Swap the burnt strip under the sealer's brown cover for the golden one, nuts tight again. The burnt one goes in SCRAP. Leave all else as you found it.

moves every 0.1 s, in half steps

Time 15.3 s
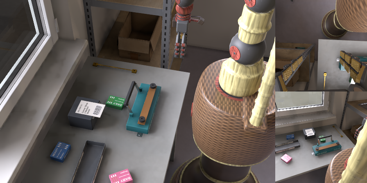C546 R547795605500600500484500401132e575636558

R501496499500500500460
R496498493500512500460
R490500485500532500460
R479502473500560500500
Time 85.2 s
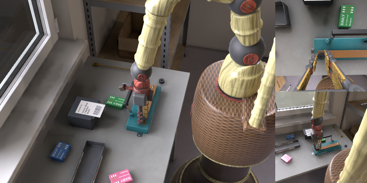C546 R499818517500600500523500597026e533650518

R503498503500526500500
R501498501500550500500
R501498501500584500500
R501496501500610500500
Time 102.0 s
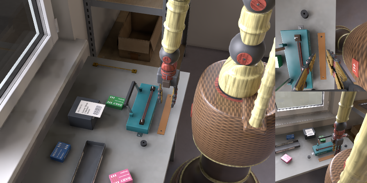C546 R527821546500600500597500475043e548651538

R461422560
R450438577
R446460584
R450482577
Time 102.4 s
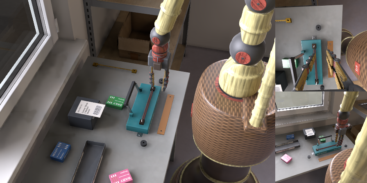C546 R518810561500600500597500475043e554644542

R464506560
R478522537
R490526518
R497518506
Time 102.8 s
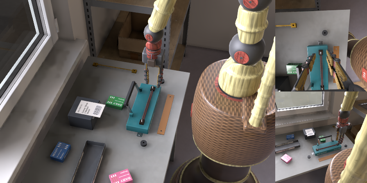C546 R513814568501600500597499475043e549648548

R501508501
R501504499
hold
R501500499
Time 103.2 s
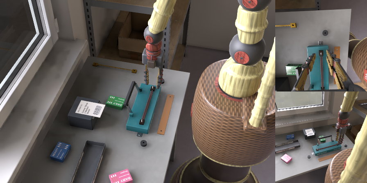C546 R513816568500600500597500475043e548649548

hold
R503498500
hold
R503500500
R501508499
R501518499
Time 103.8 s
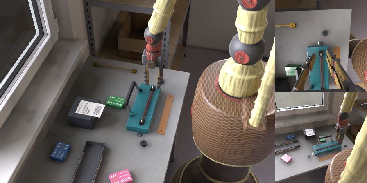C546 R513817568500600500597500475043e547650549

R501526499
R501530501
R501524501
R503514500
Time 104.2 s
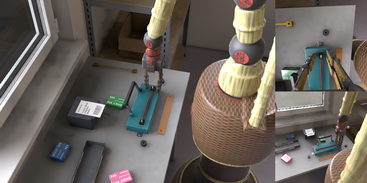C546 R513823568500600500597500475043e544654551

hold
hold
hold
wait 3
R501498499
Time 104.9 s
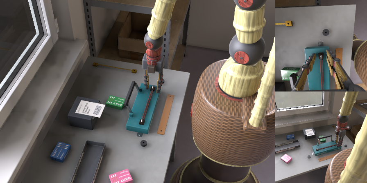C546 R513823568500600500597500475043e543655551

R500498497
hold
hold
hold
R503498500500502500470
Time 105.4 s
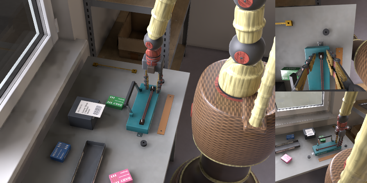C546 R513823568500600500597500475043e543655551

hold
hold
hold
hold
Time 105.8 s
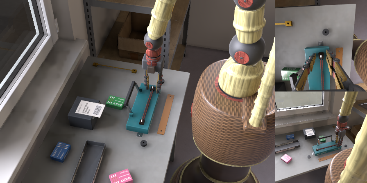C546 R513823568500600500597500474037e543655551

hold
hold
hold
hold
